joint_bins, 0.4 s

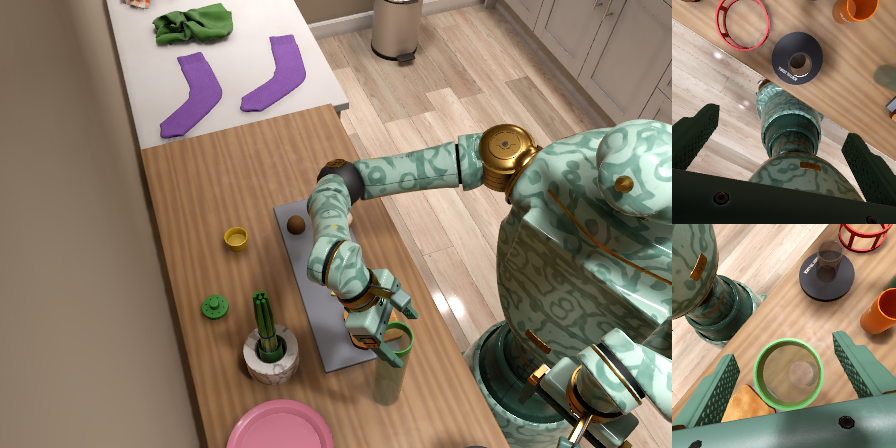R joints 78 42 -52 103 -109 122 -98, 424 -135 272, -30 52 -80, 87 50 0, 84. L joints 144 34 -108 110 161 -105 102, 391 132 364, 0 0 -100, 0 -100 0, 110. Torso joints 319. Base. Camera 799 119 1196, -39 -44 -81, -76 65 1

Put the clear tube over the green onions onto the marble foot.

120 130 126 130 126 121 127 195 128 128 128 128 128 128 128 255 128 128 128 128
